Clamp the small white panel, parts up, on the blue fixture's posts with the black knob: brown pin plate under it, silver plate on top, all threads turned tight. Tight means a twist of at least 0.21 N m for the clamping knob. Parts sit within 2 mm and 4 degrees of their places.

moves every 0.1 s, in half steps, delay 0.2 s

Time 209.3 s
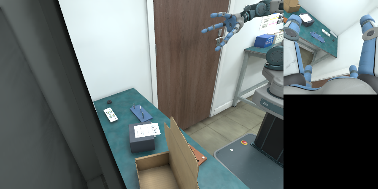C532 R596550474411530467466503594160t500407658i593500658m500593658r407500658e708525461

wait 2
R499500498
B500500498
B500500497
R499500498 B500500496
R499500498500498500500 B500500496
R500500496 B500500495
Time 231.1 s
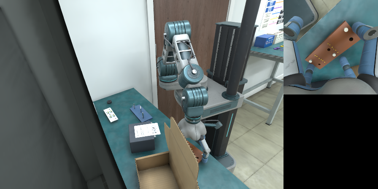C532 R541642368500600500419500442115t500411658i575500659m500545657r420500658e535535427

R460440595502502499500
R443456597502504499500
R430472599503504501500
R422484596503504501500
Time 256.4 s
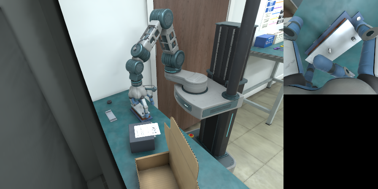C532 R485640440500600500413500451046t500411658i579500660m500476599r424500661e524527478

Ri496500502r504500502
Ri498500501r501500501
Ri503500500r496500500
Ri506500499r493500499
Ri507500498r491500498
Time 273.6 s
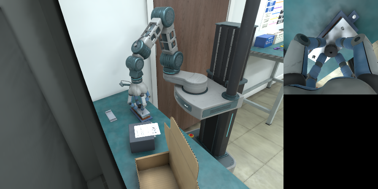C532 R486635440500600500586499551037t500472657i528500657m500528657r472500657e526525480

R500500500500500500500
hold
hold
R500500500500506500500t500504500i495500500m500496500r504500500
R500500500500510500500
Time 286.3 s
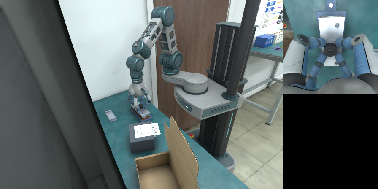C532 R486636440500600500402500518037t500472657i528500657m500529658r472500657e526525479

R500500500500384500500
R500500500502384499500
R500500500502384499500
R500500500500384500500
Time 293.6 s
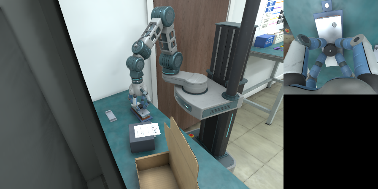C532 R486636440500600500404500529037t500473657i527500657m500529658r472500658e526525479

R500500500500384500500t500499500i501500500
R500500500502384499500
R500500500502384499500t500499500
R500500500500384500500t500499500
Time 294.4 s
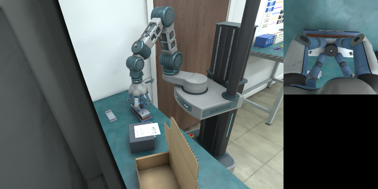C532 R486636440500600500488500401037t500472657i528500657m500528658r472500658e526525479

R501500502500384500500
R499500498500384500500
R500500500500384500500
R501500502500384500500
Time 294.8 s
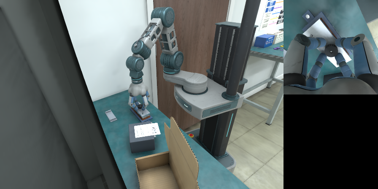C532 R486636440500600500569500427037t500472658i528500657m500528658r472500658e526526480

R500500500498384501500
R500500500498384501500
R500500500500392500500
R500500500501432502500
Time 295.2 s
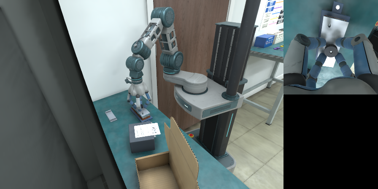C532 R486636440500600500600500506037t500472657i528500657m500528658r472500658e526526480

R500500500501476502500
R500500500500496500500
hold
hold
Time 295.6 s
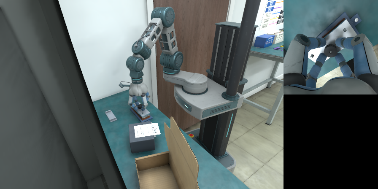C532 R486636440500600500584500555037t500472657i528500657m500528658r472500658e526525480

R500500500500506500500t500505500i495500500m500494500r505500500
R500500500500512500500
R500500500500514500500t500505500i495500500m500494500r505500500
R500500500500516500500t500505500i495500500m500499499r501500500
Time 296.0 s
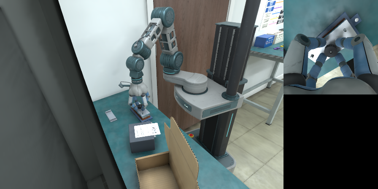C532 R486636440500600500584500554035t500473658i528500657m500527658r473500658e526525479

R500500500500518500500t500501500i495500500
R500500500500528500500t500502499i497500499m500493498r505500498
R500500500500562500500t500505497i492500496m500487495r511500495
R500502500500596500500t500508496i490500494m500485494r514500494
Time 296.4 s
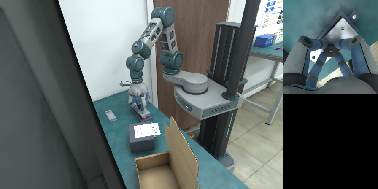C532 R486636440500600500591500541029t500477658i523500658m500526658r475500658e526525480

R500500500500610500500t500508496i488500494m500485494r514500494e503504505
R499500498500614500500t500509496i487500493m500484493r515500493
R500500500500616500500t500509496i485500493m500483492r516500493
R497500499500614500500
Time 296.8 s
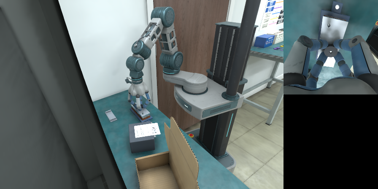C532 R486636440500600500596500473026t500478657i522500657m500524658r477500657e526526480

R497500499501614502500
R497500499501616502500
R497500499500616500500
R497500499500614500500
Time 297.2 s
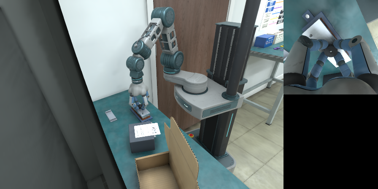C532 R487636440500600500552500414026t500478657i522500657m500523658r477500657e526526480

R497500499500614500500
R497500499500616500500
R496500500500616500500
R496500500500614500500e499506503
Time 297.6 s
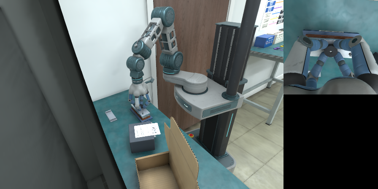C532 R487636440500600500469500405026t500478657i522500657m500523657r477500657e526525479

R496500500500614500500
R496500500500616500500
R496500500500616500500
R496500502500616500500
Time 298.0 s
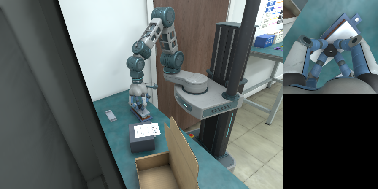C532 R487636440500600500408500461026t500478657i522500657m500523657r477500657e526525480

R496500502500616500500
R496500502500616500500
R496500502500614500500m500485494
R496500502500614500500
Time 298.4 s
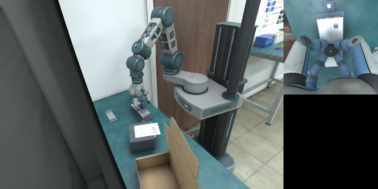C532 R487636440500600500416500554026t500478657i522500657m500523657r477500657e526525479

R498500501500616500500
R498500501501616502500
R498502501501616502500
R498502501498608501500e501504506
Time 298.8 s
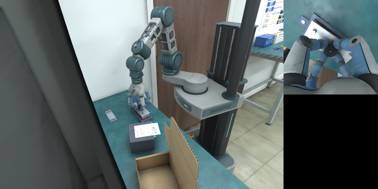C532 R487636440501600500475500597026t500478657i522500657m500523658r477500658e526525478

R498500501498568501500
hold
hold
hold
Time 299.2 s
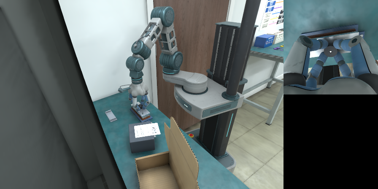C532 R486636440500600500545500589026t500478657i522500657m500523658r477500658e526525479

R498502501498496501500t500505498i492500497m500492497r508500497
R498502501500490500500t500501500i499500500m500500499r500500499
R498502501500486500500t500498500i502500500m500502500r498500500
R498502501500478500500t500496500i504500500m500504500r496500500
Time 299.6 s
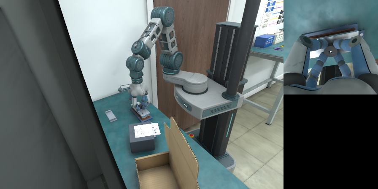C532 R486636440500600500545500589026t500478657i522500657m500523658r477500658e526525479

R501502502498440501500t500495500i505500500m500504500r496500500
R501502502498400501500t500497500m500503500r497500500
R500502500500384500500m500503500
R500502500500380500500
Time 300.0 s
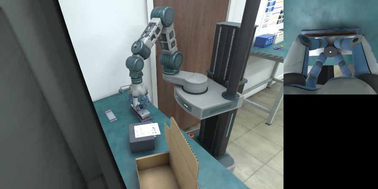C532 R486636440500600500513500599035t500473657i526500657m500527657r472500658e526525479

R500500500500380500500i501500500
R502500499500380500500
R502500499500380500500
R500500500500382500500
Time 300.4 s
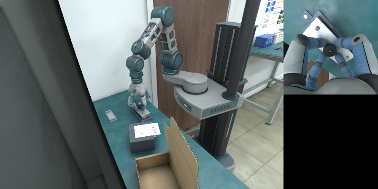C532 R486636440500600500440500580037t500473657i527500657m500529657r471500658e526525479

R498502501500382500500
R498502501500380500500r502500499
R500500500500380500500r501500500
R500500500500382500500
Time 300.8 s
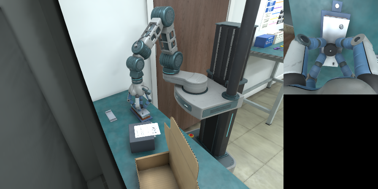C532 R486636440500600500400500492037t500473657i528500657m500529657r471500657e526525479

R500500500500382500500
R500500500500382500500m500499500e502504504
R500500500500380500500r499500500
R500500500500380500500t500499500
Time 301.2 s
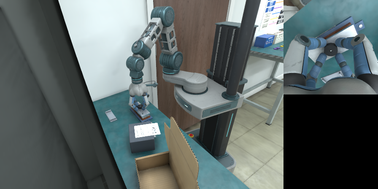C532 R486636440500600500435500424037t500473657i528500657m500529657r472500657e526525479

R499502498500382500500
R500502500500382500500
R500500500501382502500
R500500500501380502500
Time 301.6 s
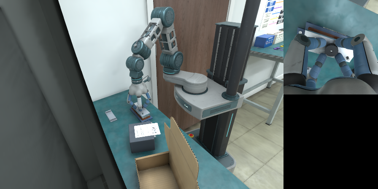C532 R486636440500600500519500402037t500472657i528500657m500528657r471500657e526525480

R502500499500380500500
R500500500500382500500m500501500
R500500500500382500500
R500500500500390500500
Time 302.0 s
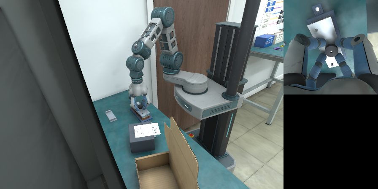C532 R486636440500600500588500453037t500472657i528500657m500528657r471500657e526525479

R500500500500430500500
hold
hold
hold
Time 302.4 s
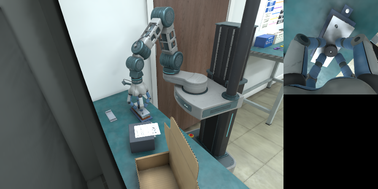C532 R486636440501600500597499525038t500472657i528500657m500529657r471500657e526525479

R500500500500504500500t500504500i496500500m500495500r504500500
R500500500500510500500
R500500500500514500500t500504500i496500500r504500500
R500500500500516500500t500504500i495500500m500500501r504500500
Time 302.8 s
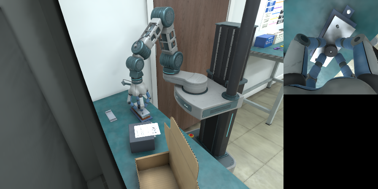C532 R486636440500600500597500524034t500474657i526500657m500527657r473500657e526525479

R500500500500520500500t500504500m500501500r500500501
R500502500500528500500t500502499i496500498m500494498r504500498
R500502500500562500500t500508496i486500493m500482492r515500493e503504505
R500502500500598500500t500514492i477500487m500474486r524500487
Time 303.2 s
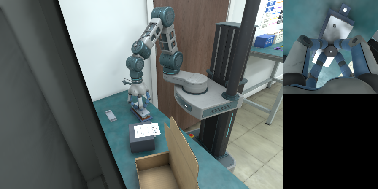C532 R486636440500600500599500513030t500477658i523500658m500527658r475500658e526525479

R500500500500614500500t500516491i474500485m500473485r526500485
R499500498500616500500t500515492i475500486r525500486
R499500498501616502500m500474486
R499500498501618502500
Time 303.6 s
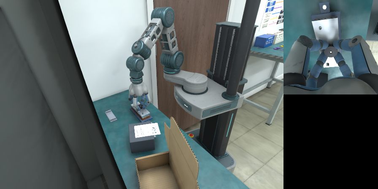C532 R486636440501600500588500452025t500479656i522500657m500523657r477500656e526526480

R497500499500618500500
R496500497500618500500
R496500497500618500500
R495500498501618502500e501504502
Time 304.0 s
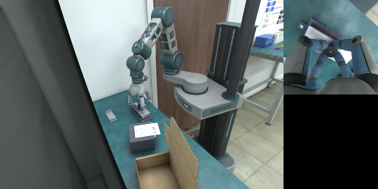C532 R487636440500600500520500402025t500479656i522500657m500523657r477500656e526525479

R496500500501618502500
R496500500500618500500
R496500500500618500500
R496500500500618500500
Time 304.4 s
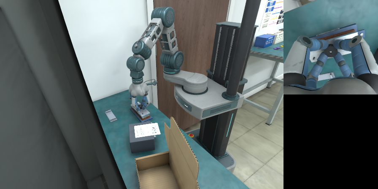C532 R487636440500600500437500422025t500479656i522500657m500523657r477500656e526526479

R496500500500618500500
R496500500500618500500
R496500502500618500500
R496500502500618500500
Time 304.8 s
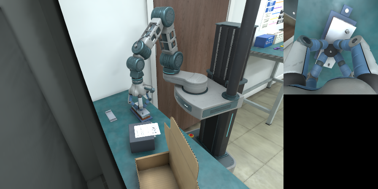C532 R487636440500600500400500499025t500479656i522500657m500523656r477500656e526525479

R496500502502618499500
R496500502500620500500e499504503
R497500504500620500500
R497500504500620500500
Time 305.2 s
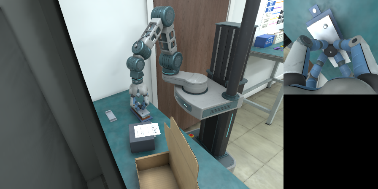C532 R487636440500600500435500576025t500479656i521500656m500523656r477500656e526525478

R498500501500620500500
R498500501500612500500m500476487
R501500502500570500500
R500500500500528500500
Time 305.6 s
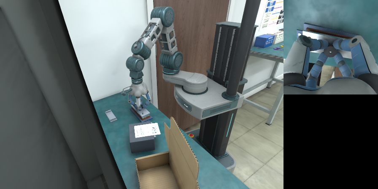C532 R486636440500600500517500599025t500479656i520500656m500523657r476500657e526525479

hold
hold
R502500499500498500500t500511495i483500491m500481491r521500490
R503500501500494500500t500504498i494500497m500493497r507500497
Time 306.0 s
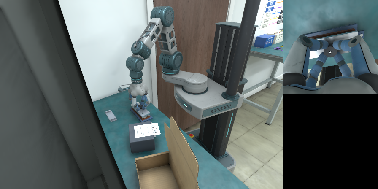C532 R486636440500600500546500589025t500479656i520500656m500523657r476500657e526525479

R501500502500492500500t500499500i501500500m500501500r499500500
R501496502500492500500t500497500i503500500m500503500r497500500
R502480499t500495500i505500500m500505500r495500500
R500460500501498502500t500482500i520500500m500517500r483500500
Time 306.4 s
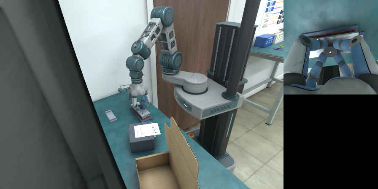C532 R486636440500600500542500591028t500477656i521500656m500524657r474500657e526525479

R494434496497492508500t500479500i522500500m500518500r483500500
R486416494496484515500t500485501i516500501
R479402493496474524500t500495501m500507500
R473398491495468531500
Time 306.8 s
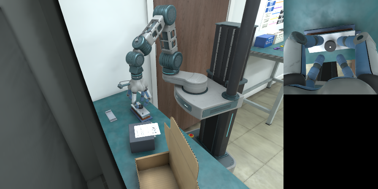C532 R486628440498600499538502593058t500461657i537500657m500538657r461500657e530523483

R474404493497468530500i501500500
R476416492498470528500
R480436492500478522500
R487458495501486515500
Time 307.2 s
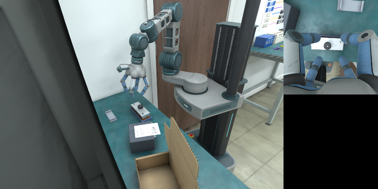C532 R479604438476597492513511598069t500456658i544500658m500544657r455500657e542522495

R492478497502494508500
R497494499502498504500
hold
hold
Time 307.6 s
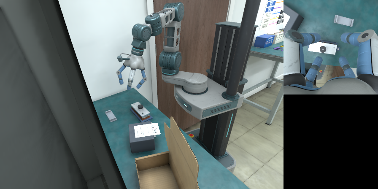C532 R477596437468594490503512599069t500456658i544500657m500544657r455500657e543523498

hold
hold
hold
hold
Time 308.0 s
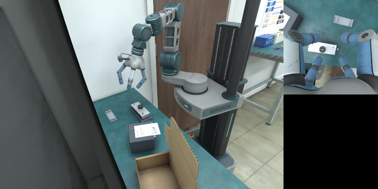C532 R477596437467594490503512599069t500456658i544500657m500544657r455500657e543523498

hold
hold
hold
hold
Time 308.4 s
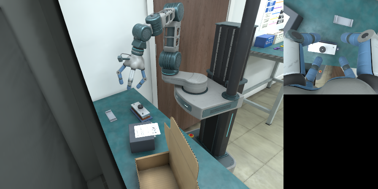C532 R477596437467594490503512599069t500456658i544500657m500544657r455500657e543523497

done
